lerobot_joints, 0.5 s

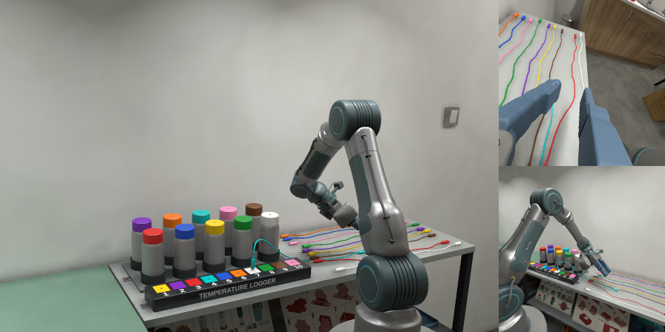R joints 24 27 108 -60 67 -54, 404 -384 135, -38 -70 -60, -90 43 7, 36. Torso joints 18. Base. Camera -544 979 691, 72 -66 -22, -67 -74 3
{"j1.pos": 24.2, "j2.pos": 27.5, "j3.pos": 108.3, "j4.pos": -59.8, "j5.pos": 67.1, "j6.pos": -54.2, "grip.pos": 40, "t1.pos": 18.4, "forward.pos": 0.0, "left.pos": 0.0, "turn_left.pos": 0.0}

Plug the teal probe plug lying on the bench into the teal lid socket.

{"j1.pos": 24.9, "j2.pos": 43.7, "j3.pos": 107.3, "j4.pos": -83.1, "j5.pos": 68.5, "j6.pos": -34.3, "grip.pos": 40, "t1.pos": 18.4, "forward.pos": 0.0, "left.pos": 0.1, "turn_left.pos": 0.0}
